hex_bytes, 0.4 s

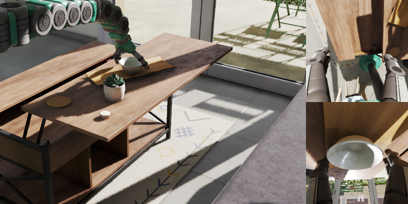R -76 761 1847, 25 87 43, -87 0 50, 126, tips 0 -75 146, 12 74 147, -12 74 147. L -505 496 1859, 0 100 0, 71 0 -71, 126, tips 0 75 145, 12 -74 147, -12 -74 147. Camera 1450, 1 46 89, 100 -2 0

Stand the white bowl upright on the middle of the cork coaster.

80080080080080080024A8008A5801800767802800767802800800800800800800000800800800800800800800800800
